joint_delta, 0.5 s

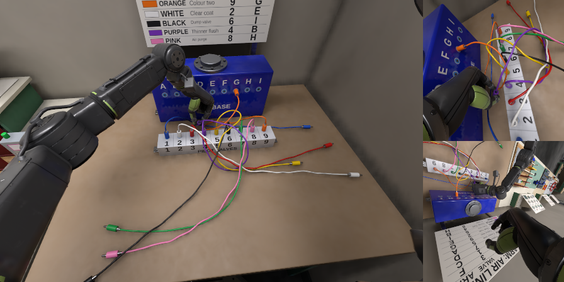R joints 128 13 -93 26 120 -93 -122, 633 -164 478, 80 -1 -60, -39 75 -54, 15, tips 15 26 124, 15 69 126, 6 44 74, -10 40 66, -22 39 59. L joints 79 7 -68 55 82 -80 -23, 568 -14 71, -16 19 -97, -34 91 24, 0, tips 14 -36 124, 16 -58 126, 7 -44 64, -10 -41 57, -22 -41 51. Torso joints 389. Base. Head -6 49. Camera 102 -9 505, 65 -7 -75, -10 -99 0

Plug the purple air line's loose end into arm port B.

R500501500501500500500500t500500500i500500500m500500500r500500500l500500500 L552499519501522449517499t505471487i505528487m500499499r500499499l500500500 B500500500
